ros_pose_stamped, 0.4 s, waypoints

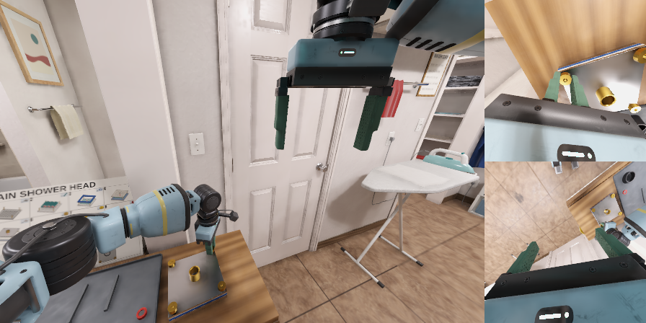R 418 -106 487, 0 0 -100, 0 100 0, 110. L 601 129 50, 0 0 -100, -99 11 1, 20. Base. Camera 179 3 546, 93 3 -36, 3 -100 0
right_pose: {position: {x: 0.4185, y: -0.1064, z: 0.4869}, orientation: {x: 0.000, y: 1.000, z: 0.001, w: 0.001}}
right_gripper: {position: 0.1100}
left_pose: {position: {x: 0.6006, y: 0.1288, z: 0.0496}, orientation: {x: 0.666, y: -0.746, z: -0.003, w: 0.001}}
left_gripper: {position: 0.0204}
base: {forward: 0.0000, left: 0.0000, turn_left: 0.000}

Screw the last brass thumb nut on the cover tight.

left_pose: {position: {x: 0.6006, y: 0.1287, z: 0.0496}, orientation: {x: 0.394, y: -0.919, z: -0.003, w: -0.001}}
left_gripper: {position: 0.0002}
base: {forward: 0.0000, left: 0.0001, turn_left: 0.000}
